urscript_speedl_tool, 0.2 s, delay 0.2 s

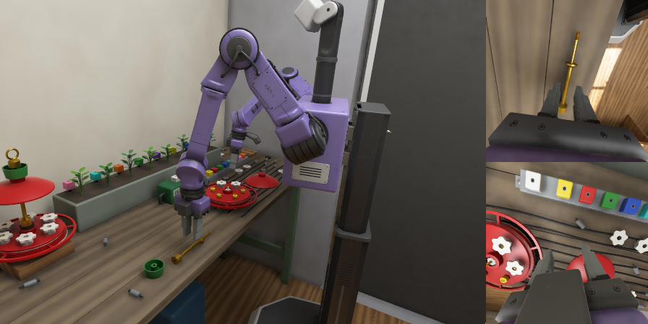R -17 484 1332, -12 99 0, 10 1 99, 54. L -125 521 813, 0 100 0, 88 0 -48, 28. Base. Camera 1381, 2 33 94, 100 -5 0

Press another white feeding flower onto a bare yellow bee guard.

speedl(in_tool([-0.007, 0.216, 0.054, -0.02, -0.19, 0.30]), a=5) # right
rq_move(108) # right
speedl(in_tool([0.000, 0.000, 0.000, 0.00, 0.00, 0.00]), a=5) # left
rq_move(180) # left
set_base([0.000, 0.000, 0.00])
